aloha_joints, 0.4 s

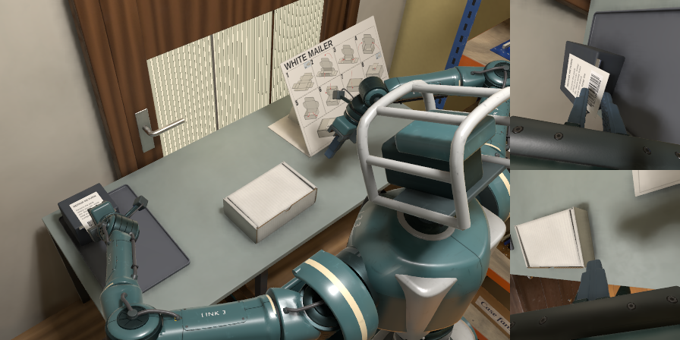R joints 121 63 -117 123 -74 59 -129, 413 -180 139, 19 38 -91, 10 -93 -36, 0. L joints 106 66 -121 93 59 -30 -40, 619 403 91, 77 -1 -64, -64 -1 -77, 21. Torso joints 394. Base. Camera -208 584 1059, 54 -44 -72, -63 -78 1
[1.851, 1.155, -2.118, 1.625, 1.025, -0.531, -0.705, 0.19, 2.118, 1.091, -2.036, 2.140, -1.289, 1.034, -2.250, 0.00, 0.394, 0.000, 0.000, 0.000]

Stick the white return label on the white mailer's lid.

[1.848, 1.151, -2.119, 1.617, 1.031, -0.525, -0.710, 0.00, 2.115, 1.085, -2.036, 2.135, -1.287, 1.033, -2.250, 0.00, 0.394, 0.000, 0.000, 0.000]
